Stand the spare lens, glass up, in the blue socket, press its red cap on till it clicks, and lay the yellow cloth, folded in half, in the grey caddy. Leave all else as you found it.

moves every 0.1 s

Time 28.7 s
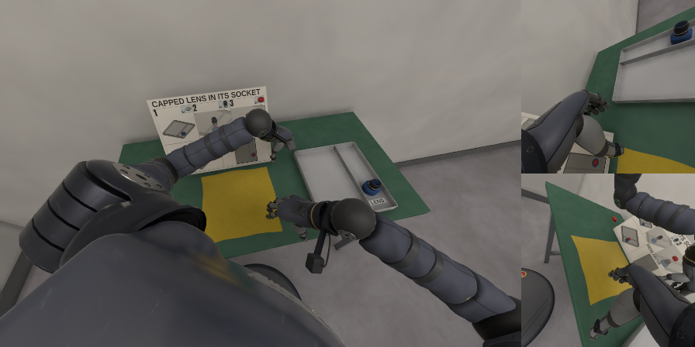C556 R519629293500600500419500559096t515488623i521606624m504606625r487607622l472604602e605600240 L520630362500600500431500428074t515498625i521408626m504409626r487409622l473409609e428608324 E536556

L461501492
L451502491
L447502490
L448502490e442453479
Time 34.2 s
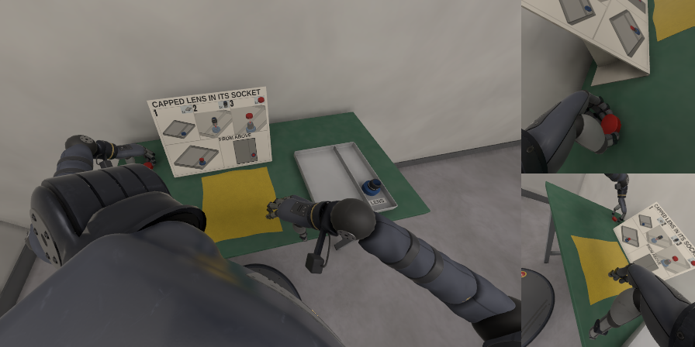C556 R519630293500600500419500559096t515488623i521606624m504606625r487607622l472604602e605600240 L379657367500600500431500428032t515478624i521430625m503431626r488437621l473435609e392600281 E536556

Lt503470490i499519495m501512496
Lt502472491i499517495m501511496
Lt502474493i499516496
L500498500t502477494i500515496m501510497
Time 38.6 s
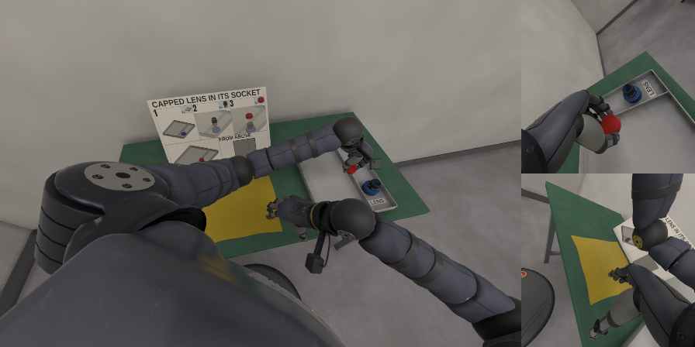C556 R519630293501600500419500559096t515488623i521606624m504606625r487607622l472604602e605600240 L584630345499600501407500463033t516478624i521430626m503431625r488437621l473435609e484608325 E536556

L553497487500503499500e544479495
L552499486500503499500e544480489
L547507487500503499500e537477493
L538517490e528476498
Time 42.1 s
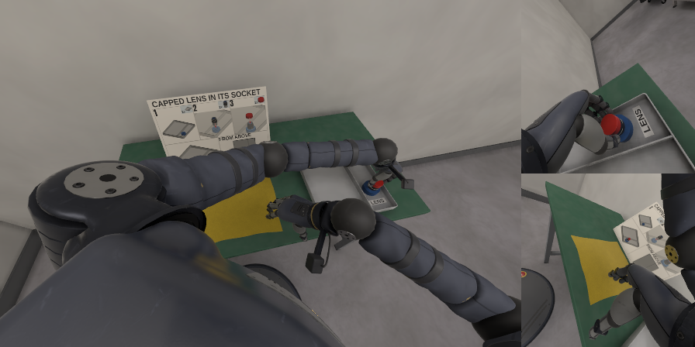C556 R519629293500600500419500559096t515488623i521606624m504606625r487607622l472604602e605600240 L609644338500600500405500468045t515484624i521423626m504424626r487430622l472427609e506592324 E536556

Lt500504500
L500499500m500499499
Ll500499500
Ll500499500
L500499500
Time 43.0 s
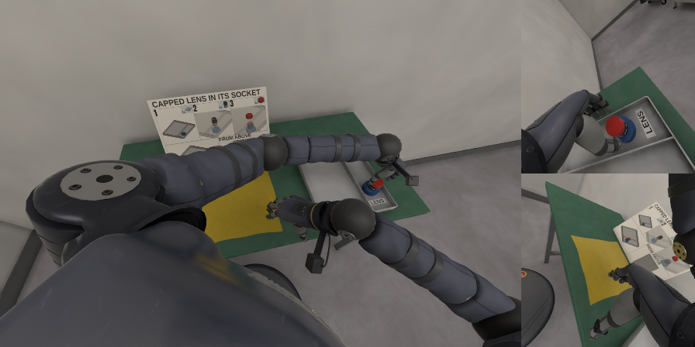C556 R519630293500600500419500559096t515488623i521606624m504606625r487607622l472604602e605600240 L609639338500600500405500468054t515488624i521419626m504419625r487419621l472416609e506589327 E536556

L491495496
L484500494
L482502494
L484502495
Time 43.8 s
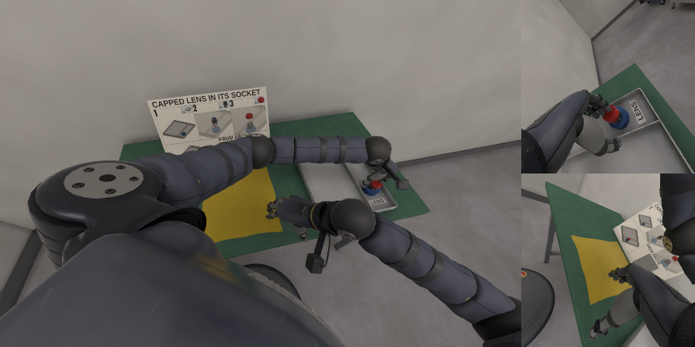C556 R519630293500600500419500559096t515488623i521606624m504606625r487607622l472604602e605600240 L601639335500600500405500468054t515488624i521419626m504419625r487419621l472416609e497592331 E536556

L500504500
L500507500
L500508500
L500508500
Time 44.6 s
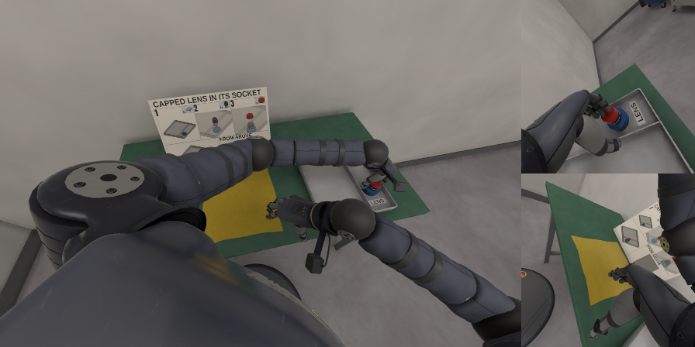C556 R519630293501600500419500559096t515488623i521606624m504606625r487607622l472604602e606600241 L603641336503600501405503468052t515488624i521420625m503421624r488419621l472416609e498593331 E536556

L498516501i500497500m501497502
Lm501496502
Li500497501
Li500496501m501495502
L498514500m501494502
L498508500
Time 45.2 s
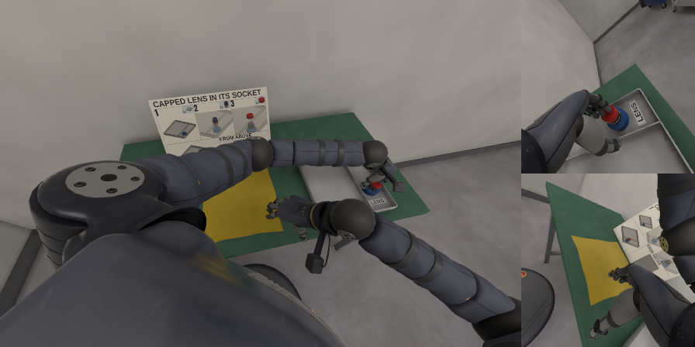C556 R519630293501600500419500559096t515488623i521606624m504606625r487607622l472604602e606600241 L603641336504600501405504468053t515488624i521419625m504420625r488419621l472416609e498594331 E536556

L498501501m501494502
L499495501i499497501
L501492501m501496502
L509492502i500502500m500501500
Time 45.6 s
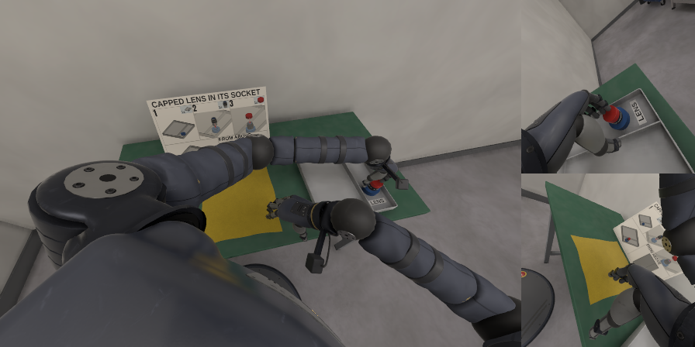C556 R519630293500600500419500559096t515488623i521606624m504606625r487607622l472604602e605600240 L602639335500600500405501468058t515488624i520416626m505414627r487419621l472416609e497592330 E536556

L516496505m499503499
L518499506m499504498
L515502505
L509506503
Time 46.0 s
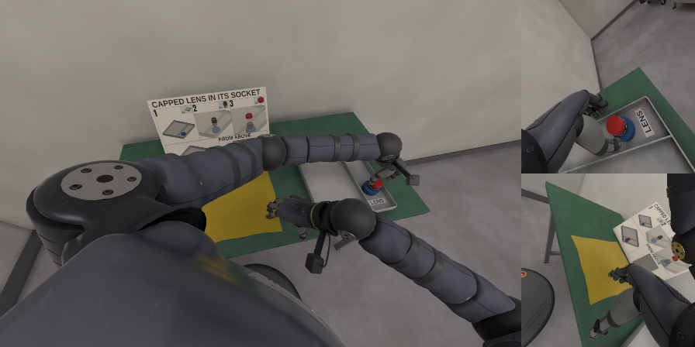C556 R519630293500600500419500559096t515488623i521606624m504606625r487607622l472604602e605600240 L609639338500600500405500468054t515488624i521418626m504419625r488419621l472416609e505589327 E536556

L502512501
L499514500e501501499
L500512499e501498501
L500506501
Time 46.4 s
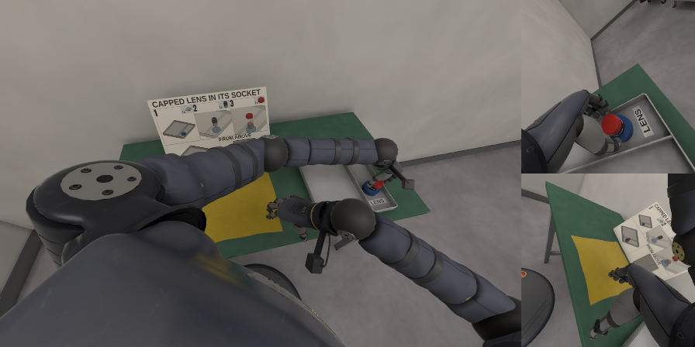C556 R519630293500600500419500559096t515488623i521606624m504606625r487607622l472604602e605600240 L609644338500600500405500468054t515488624i521418626m504419625r488419621l472416609e506589326 E536556

hold
hold
L500500499
Lt500496500i500504499m500504500r500504500l500505500
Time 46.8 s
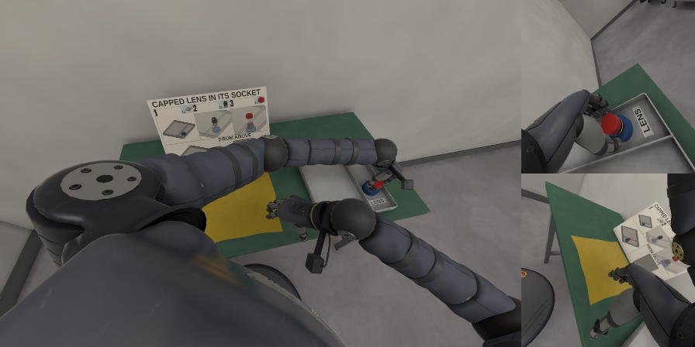C556 R519629293500600500419500559096t515488623i521606624m504606625r487607622l472604602e605600240 L609644338500600500405500468054t515488624i521418626m504419625r488419621l472416609e506589326 E536556

Lt500488500i500512499m500512500r500512500l500512500
Li500512500r500512500l500512500
Lt500489500i500511500m500510500r500510500l500506500
Lt501493499i500502500m500500499r500502500l500502500
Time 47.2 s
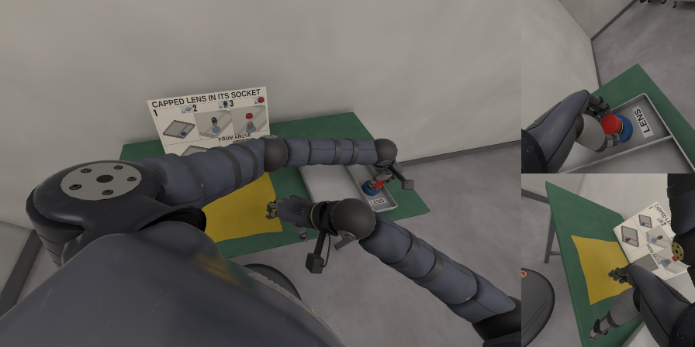C556 R519630293500600500419500559096t515488623i521606624m504606625r487607622l472604602e605600240 L609644338500600500405500468035t515479625i521429626m504429626r488432622l472428609e506589326 E536556

Lt502479494i500509497m500503498
Lt504466488i499516495m500507497
Lt503468488i499518495m500509497
Lt503468488i499523494m501513497r500503500l500504500
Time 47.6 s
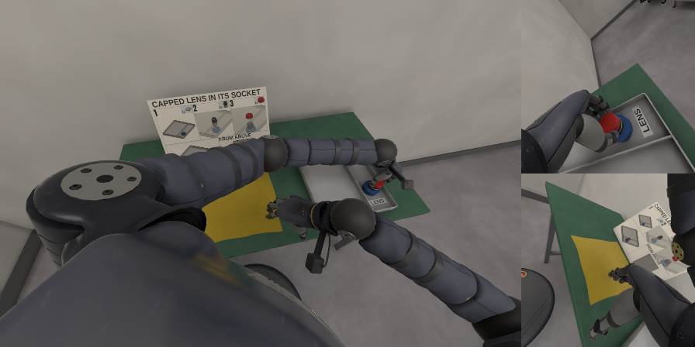C556 R519630293500600500419500559096t515488623i521606624m504606625r487607622l472604602e605600240 L609644338500600500405500468032t516474624i521427625m503427625r487430622l472428609e506589326 E536556

L500499500t502476492i499519495m501512497r500504500
L500497500t501479494i499517496m501511498
L500496500
L500496500m501510497
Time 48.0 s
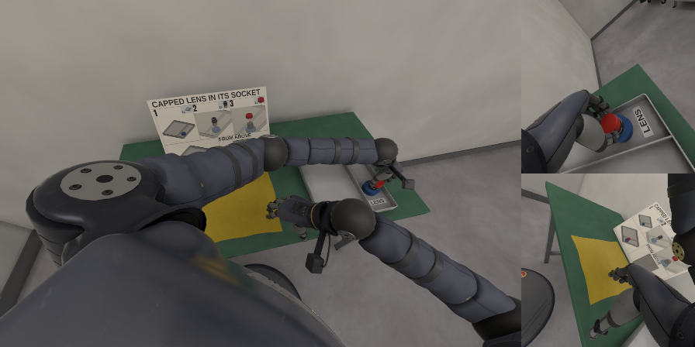C556 R519630293500600500419500559096t515488623i521606624m504606625r487607622l472604602e605600240 L609643338500600500405500468033t515476624i521428625m503428626r487434622l472432609e506589326 E536556

hold
hold
Lt501479494i499514497m501508498
hold
L500500500
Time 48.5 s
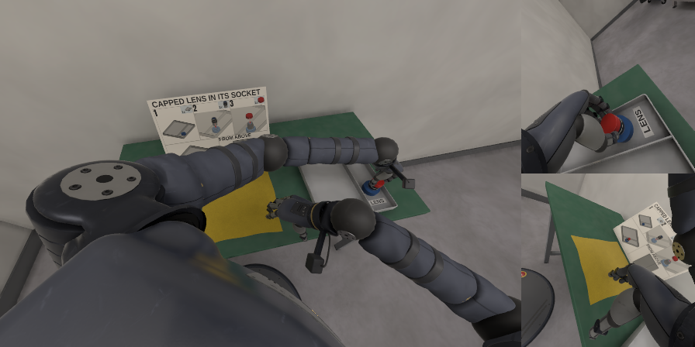C556 R519630293500600500419500559096t515488623i521606624m504606625r487607622l472604602e605600240 L609643338500600500405500468033t515476624i521428625m504428626r487434622l472432609e506589327 E536556

L500503500t500479494
L500505500m501509497
hold
hold
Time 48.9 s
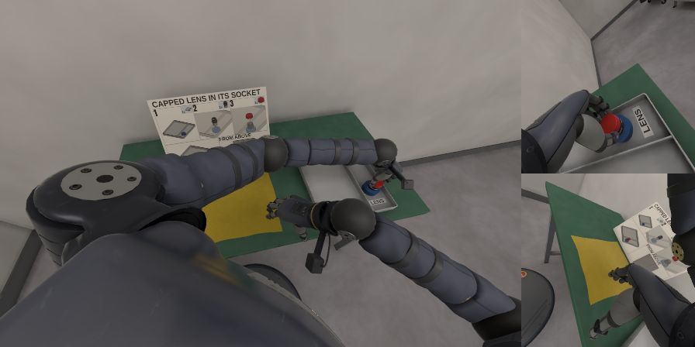C556 R519630293500600500419500559096t515488623i521606624m504606625r487607622l472604602e605600240 L609644338500600500405500468033t515476624i521428626m504428626r487434622l472432609e506589326 E536556

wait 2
L500501500
L500502500
hold
Lt502475492i499516496m501509497
Lt502472491i499518495m501510497
Lt502468489i499520494m501511496
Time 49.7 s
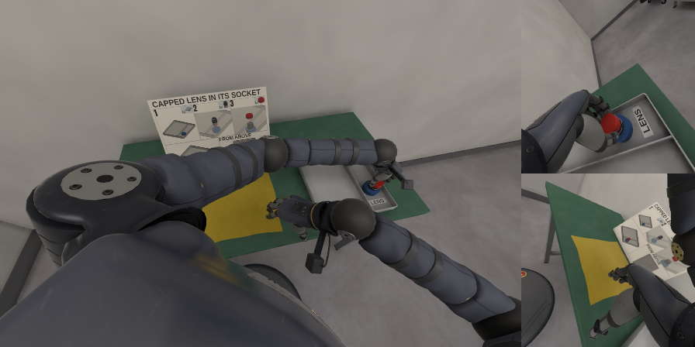C556 R519630293500600500419500559096t515488623i521606624m504606625r487607622l472604602e605600240 L609644338500600500405501468033t515476624i521428625m504428625r487434622l472432609e506589326 E536556

Rt500508501i500492501m500492500r500492500l500494503 Lt501484496i500510498m500506498
Rt500512501i500488501m500488500r500488500l500491505 Lt500501500i500499500m499500500
Rt500512501i500487501m500488500r500488500 Lt500502500i500498500m500498500r500498500l500498500
Rt500512500i500489500m500488500r500488500l501494503 Lt500502500i500497500m500497500r500497500l500497500
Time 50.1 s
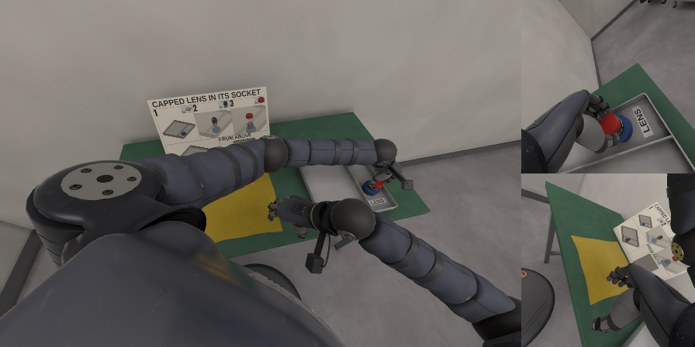C556 R519630293500600500419500559078t515500624i521592626m504594625r488594622l472596607e605600240 L609645338500600500405500468037t515479624i521427625m504427625r487433622l472431609e506589326 E536556

Rt500512500i500489500m500488500r500488500l501491503 Lt500502500i500496500m501496500r500495500l500495500
Rt500512500i500490500m500488500r500488500l501490502 Lt500508500i500493500m500493500r500489500l500489500
Rt500501500i500499500m500497500r500495500l500492501 Li500495500m500495500r500489500
Rt500510500i500496500m500498500r500495500l500493500 Lt500505500l500492500
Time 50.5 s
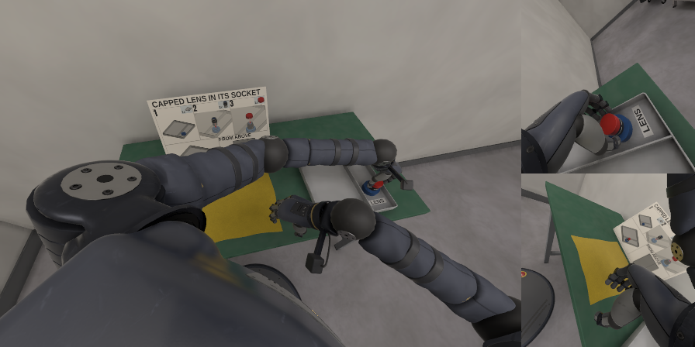C556 R519630293500600500419500559058t515510625i521583626m504583625r488582622l473585609e605600240 L609645338500600500405500468050t515486624i521420625m504421625r487422622l472421609e506589326 E536556

Rt500502500m500496500l500497500 Lt500501500
Rt500503500i500495500r500496500l500496500
Rt500501500i500499500m500499500
Rt501516498i500492499m500497499
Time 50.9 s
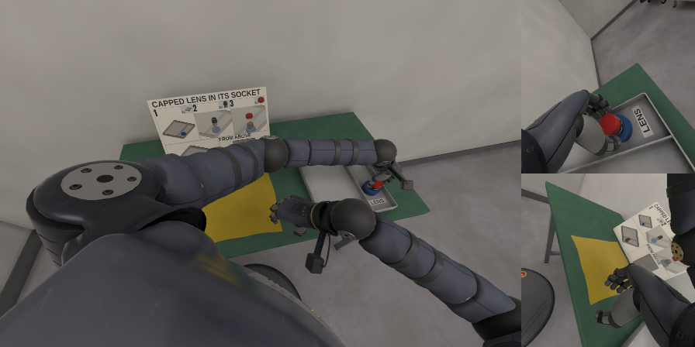C556 R519630293500600500419500559049t515515625i521579626m504580625r488578622l473580609e605600240 L609645338500600500405500468051t515486624i521420625m504420625r487420622l472418609e506589326 E536556

Rt500502500i500498500m500498500
Rt500507499i500495500m500495500
Rt499493500i500502500m500499500 L500493500
Rt500495500i500502500 L500481500
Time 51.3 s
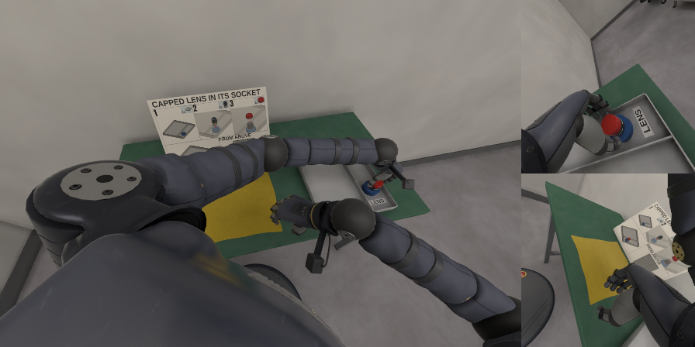C556 R519630293500600500419500559041t515520624i521575625m504576625r488578622l473580609e605600240 L609643338500600500405500468051t515486624i521420625m504420625r487420622l472418609e506589326 E536556

L493471500
Rm500501500 L481467502500501500500
L467474504
L454490505500502501500e456503525
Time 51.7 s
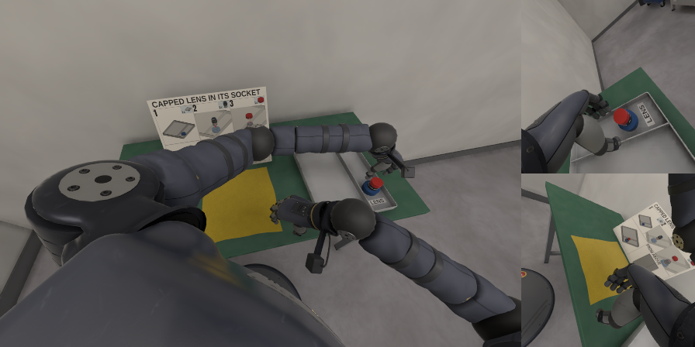C556 R519630293500600500419500559046t515516624i521577625m504577625r488578622l473580609e605600240 L599631339501600501405501469051t515486624i521420625m504420625r487420622l472418609e498587334 E536556

L447503506500502501500
L446507507499502500500
L445508506499502501500
L445507506500502501500
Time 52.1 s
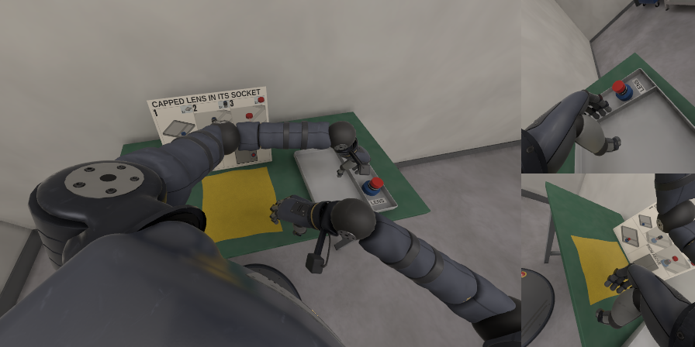C556 R519629293500600500419500559046t515516624i521577625m504577625r488578622l473580609e605600240 L578633341500600501404501472051t515486624i521420625m504420625r487420622l472418609e475590342 E536556

L446507506500502501500
L446507506499502501500e446496505
R495503500500497500500 L446507506499502500500e445492503
R488508501500492500500 L446506506499502500500
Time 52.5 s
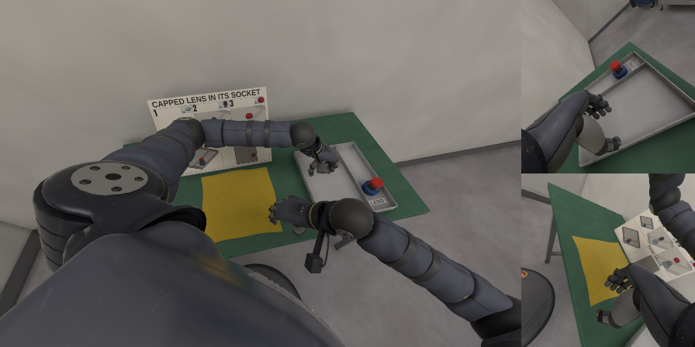C556 R517630293500600500417500556046t515516624i521577625m504577625r488578622l473580609e605600241 L551636345500600501403501475051t515486624i521420625m504420625r487420622l472418609e451589344 E536556

R481513503500488500500 L446506505499502501500
R476515504500485500500 L446506506500502501500
R474516504500483500500 L446507506500502500500
R474516504500483500500 L446506506500502500500
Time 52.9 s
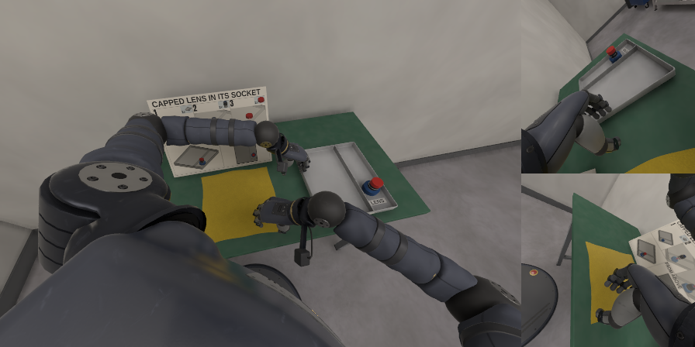C556 R507637295500600500406500535046t515516624i521577625m504577625r488578622l473580609e599601248 L528639347500600501402500478051t515486624i521420625m504420625r487420622l472418609e427584341 E536556

R475517504500483500500 L446505506500502501500
R475516505500483500500 L447506506499502501500
R475513507500483500500 L447506506499502500500
R474510510500483500500 L446506506500502500500
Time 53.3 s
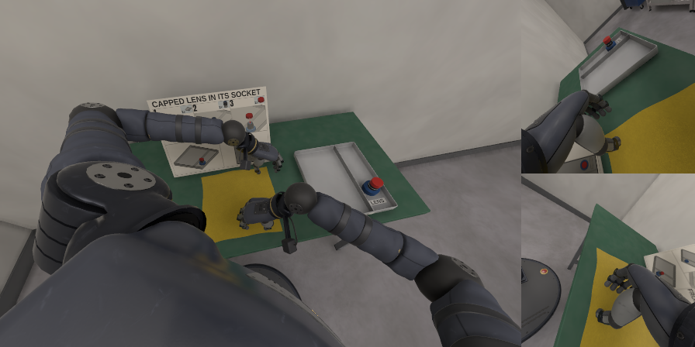C556 R496644298501600500400501509046t515516624i521577625m504577625r488578622l473580609e589602257 L504641350500600501402500481051t515486624i521420625m504420625r487420622l472418609e407572334 E536556

R475508513500483500500 L446506506500502500500
R477507514500483500500 L447506506
R483510512500487500500 L449508506499502501500
R491514507501492500500 L452511505
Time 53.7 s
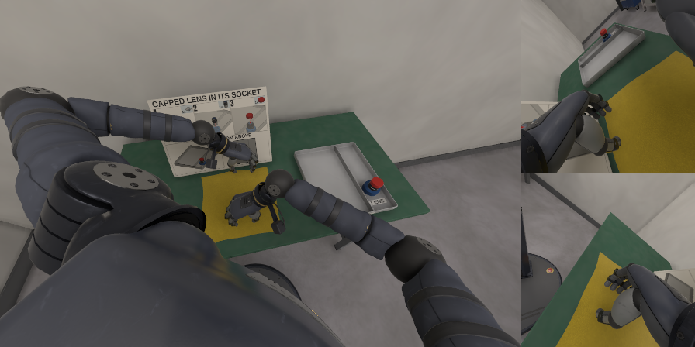C556 R487648303501600500401501487046t515516624i521577625m504577625r488578622l473580609e577600266 L481644353500600500401500483051t515486624i521420625m504420625r487420622l472418609e395557325 E536556

R498513502501496501500 L465514504500501500500
R500506500500498501500 L482518502500501500500
L495515500
L500508500
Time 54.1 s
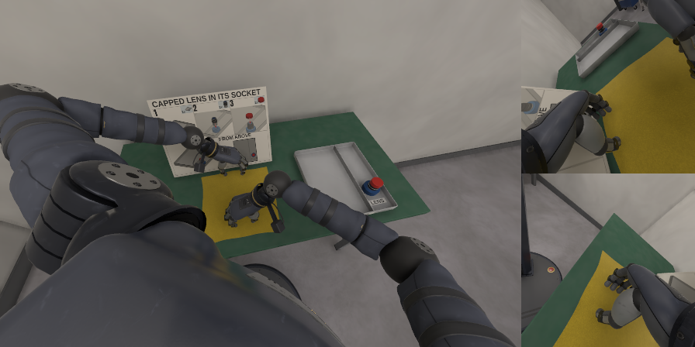C556 R486650303500600500401500484046t515516624i521577625m504577625r488578622l473580609e574601266 L474650353500600500401500484051t515486624i521420625m504420625r487420622l472418609e393555323 E536556

hold
hold
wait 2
L500499500
hold
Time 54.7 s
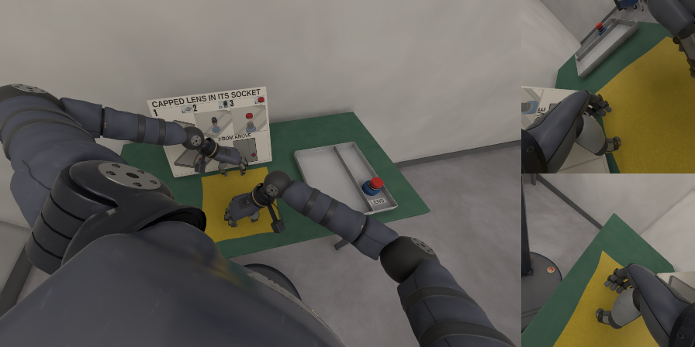C556 R486650303500600500401500484046t515516624i521577625m504577625r488578622l473580609e574601266 L474651353500600500401500484051t515486624i521420625m504420625r487420622l472418609e393555323 E536556

L501499500
L501499500
hold
hold
R501507498 L498507500t501497500i500501500m500501500r500502500l501502500
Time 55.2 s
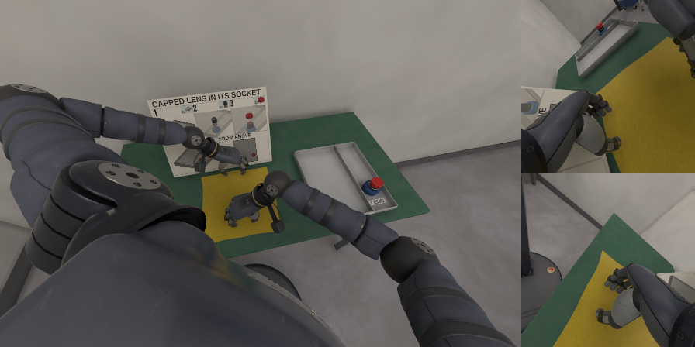C556 R486650303500600500401500484046t515516624i521577625m504577625r488578622l473580609e574601266 L474650354500600500401500484051t515486624i521420625m504420625r487420622l472418609e393555323 E536556

R501514496500499500500 L496514499500499500500t501491499i499504500m500502500
R500515496500498500500 L497515499500498500500t500496500i499502500m500501500
R499512498 L499512499t500491499i500505500m500503500
R498509499 L501508500t500504500i501500500m500501500
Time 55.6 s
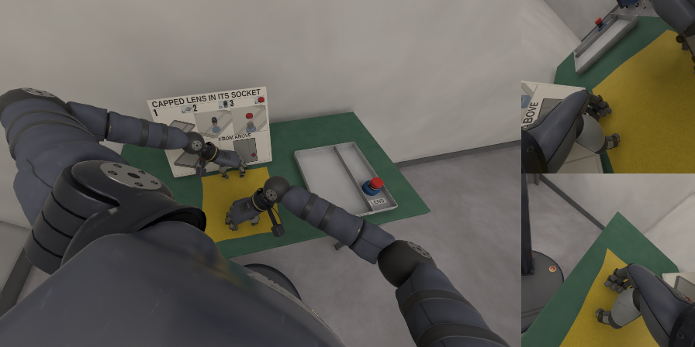C556 R486656302500600500401500483046t515516624i521577625m504577625r488578622l473580609e574604264 L473656353500600500402500483042t515480624i521423625m504422625r487422622l473420609e394558324 E536556

R497505499 L503505500i500499500
R498503499 L503503500
hold
Ri500504500 Li500495501m500498501
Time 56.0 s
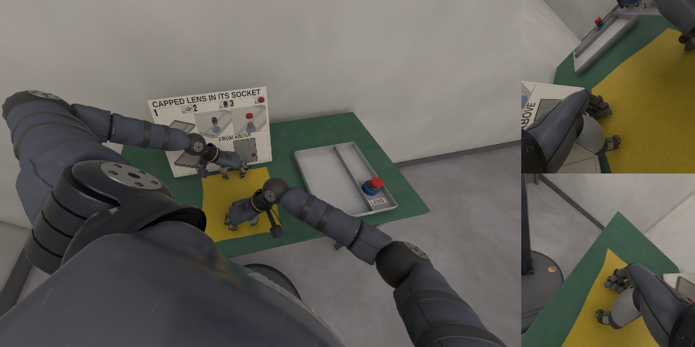C556 R486657302500600500402500483046t515515624i521575625m504577625r488578622l473580609e573604264 L474657354500600500402500483043t515484624i521427625m504425625r487422622l473420609e395559325 E536556

Rm500501501 Li500493501m500497501
Rt500505501i500498501m500497501r500496500l500496500 Lt500496501i500501501m500503501r500504500l500503500
R498503499m500496501r500495500l500495500 L502503501i500503501m500504501r500505500l500504500
R497503499t500506500i500496500m500495500r500495500l500495500 L504503501t500495500i500504500m500504500r500505500l500504500
R496504500t500502500i500494500m500495500r500495500l500495500 L504503501500500501500t500494500i500505500m500505500r500505500l500504500
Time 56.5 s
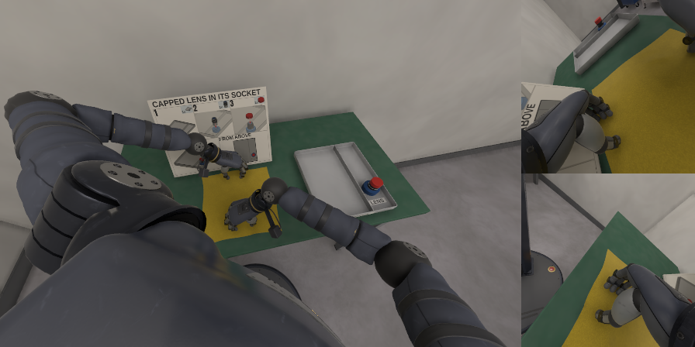C556 R485657302500600500401500483043t515514625i521572625m504573625r488573622l473575609e572604265 L475657354500600500402500483039t515484625i521431625m504429625r487427622l473424609e395559325 E536556

R496504500t500502499i500494500m500494500r500495500l500495500 L504503500t500493499i500505500m500505500r500505500l500504500
R496504500t500503499m500495500r500495500l500495500 L504503500m500505500r500505500l500504500
R496504500500500499500i500495500m500495500r500495500l500495500 L504503500t500493499i500504500m500505500r500505500l500504500
R497503501i500495500m500495500r500495500l500495500 L504503500t500495500i500504500m500505500r500505500l500504500
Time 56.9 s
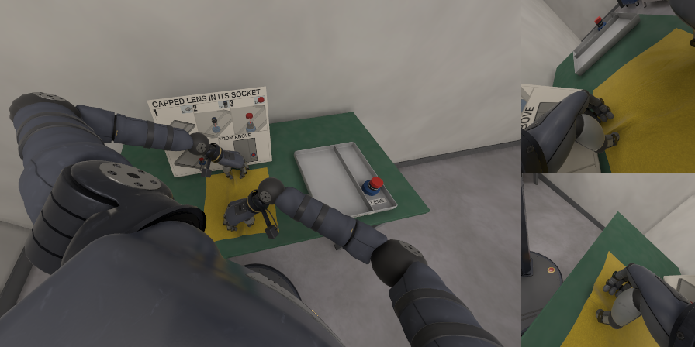C556 R482657302501600500402501482034t515516624i521564625m504565625r488567622l473568609e571604265 L476657354500600501402500482026t515478624i521438625m504436625r487434622l473429609e396560325 E536556

R497503501i500496500m500495500r500495500l500495500 L504503500m500504500r500505500l500505500
R497503501i500496500m500495500r500495500l500495500 L504503499t500495500i500503500m500504500r500505500l500505500
R497503502i500496500m500496500r500495500l500495500 L505503499t500493499i501503500m500505500r500505500l500505500
R499502502500500500500m500496500r500494500l500495500 L504501499t500492499i501503500r500505500l500505500
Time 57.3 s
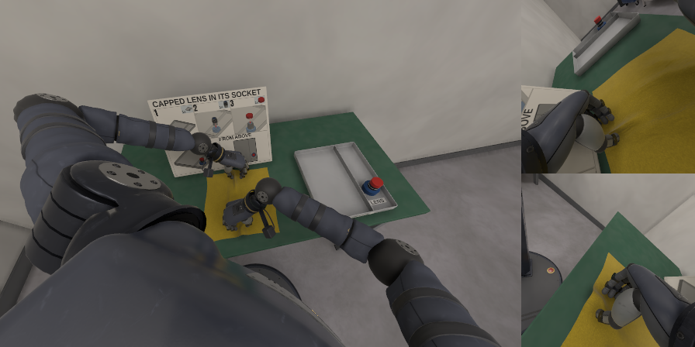C556 R481657302501600500402501482028t515516624i521558625m504559625r488560622l472562609e569604266 L478657354499600501402499482021t514478625i521442625m504441625r487440622l472435609e396561326 E536556

R500500502i500497501m500496501r500494500l500495500 L503500500t501491499i500503500m500505500r500505500l500505500
R501500502m500496500r500494500l500495500 L502500500500500499500t500494500i500503501m500505500r500505500l500506500
Ri500496500m500495500r500494500l500495500 L500500500t500495500r500505500l500506500
Ri500494500m500495500r500494500l500495500 Lt500495500i500504500m500505500r500505500l500506500
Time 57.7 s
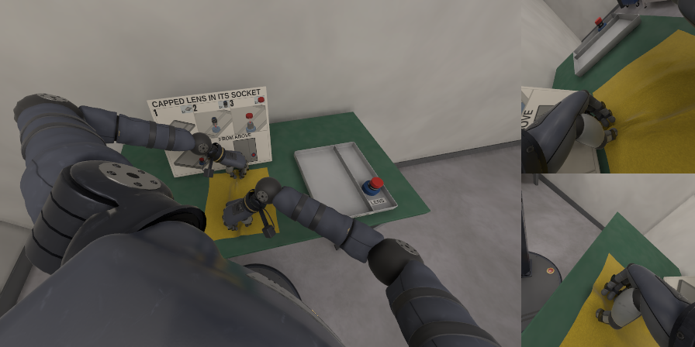C556 R481657302500600500402500482024t515516624i521556626m504554625r488553622l472556609e569604265 L478657354500600501402500483008t515469624i521445626m504446625r487446622l472443609e396561326 E536556

Ri500493499m500495500r500494500l500495500 Lt500495500i500506499m500505500r500505500l500506500
Ri500492498m500495500r500495499l500495500 Lt500495500m500505500r500506500l500506500
Rt500506500i500496499m500499500l501496500 Lt500495500i500505499m500505500l500506500
R500501500500500501500t501520497i499492497m500497498 Lt500494500i500504499
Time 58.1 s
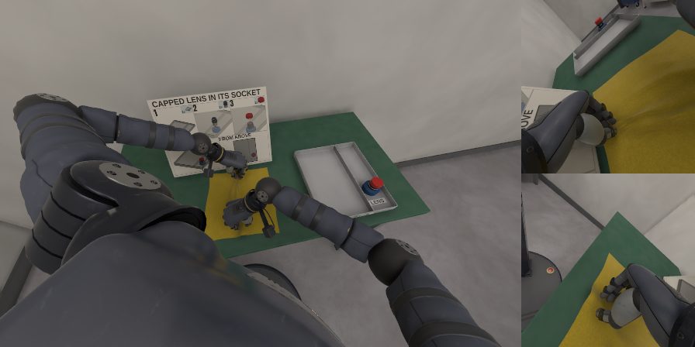C556 R481657302500600500402500482015t515519624i521549625m504550625r488547621l472550609e569604265 L478657354500600501402500482001t515466625i521449625m504451626r487452622l472450610e396561326 E536556

Rt503533492i498486494m501493496 Lt500493500
R500500500t504538486i497481490m501489495l500499500 L500501500t501489497i499505498m501504498
Rm501490496 Lt502475490i498513495m501508496
Rt504525489i497484491 Lt504463482i497520491m501511494
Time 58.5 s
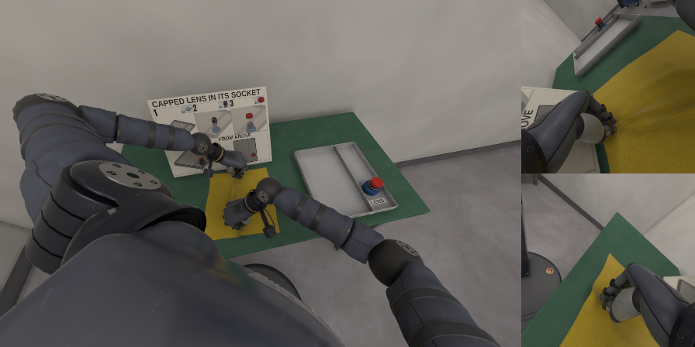C556 R481657302500600500402500482000t515539621i521545624m504543623r488547621l473549609e569604265 L478656354500600500402500482000t516460624i521451625m504452626r487453622l472451610e396561326 E536556

Rt504525489 Lt505462480i497522489m501511493
Rt504525488i497483491 L500500500t504469483
hold
hold
Rt505525488 B500500500
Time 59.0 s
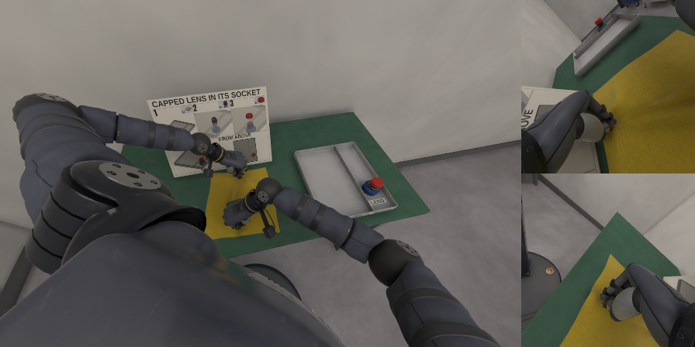C556 R481657302500600500402500482000t514540621i521546624m504542623r488547621l473549609e569604265 L478656354500600501402500482000t515455622i522450625m505452626r487453622l472451610e396561325 E536556

R500498500t504522491i498485493m501497498r500502501l499502500
R500495500t502506498i500501500m500511503r499512502l497511501
R500492500t501485503i501521502m499526503r499523502l498521501
R501491500t501475503i502528502m500530502r499525501l501527500
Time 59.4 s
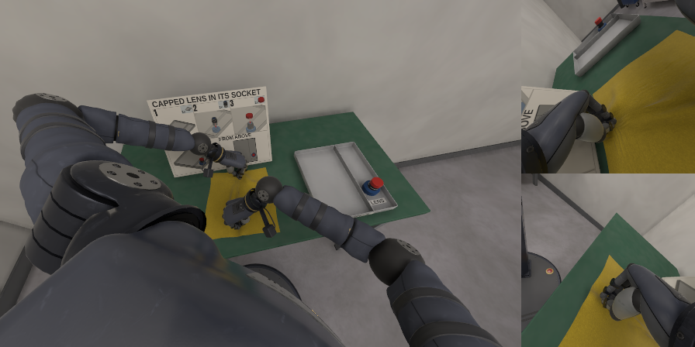C556 R481655302500600500402500482000t514539622i521551625m503553625r487558623l470559610e570604265 L478657354500600501402500482000t515455622i522450625m505452626r487453622l472451610e396561325 E536556

R502491500t501477503i500523501m501523501r501516499
R504493501i499515499m501512499r501508498l502509499
R505495502t500496500r501505499l501504499
R505498502
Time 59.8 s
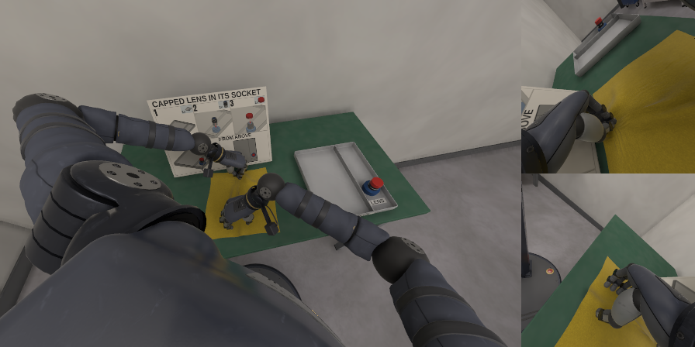C556 R482652302500600500402500482045t515517625i521576625m504576625r487575622l472578610e571603266 L478657354500600501402500482000t515455622i522450625m505452626r487453622l472451610e396561326 E536556

R505500501500500499500
R504501501
R503501501
hold
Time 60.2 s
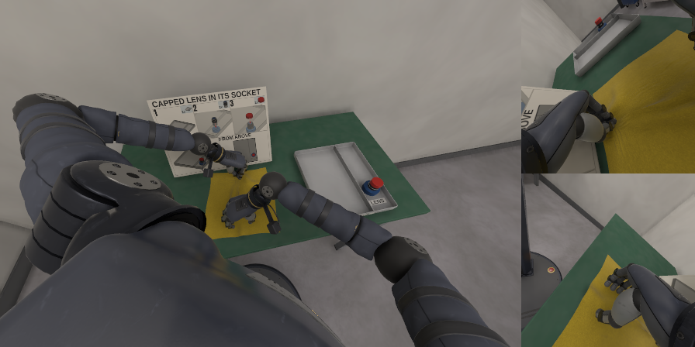C556 R484652303501600500402501482046t515516625i521577625m504577625r488578622l473580609e572602266 L478657354500600501402500482000t515455622i522450625m505452626r487453622l472451610e396561326 E536556

hold
hold
R500506500
R500512500
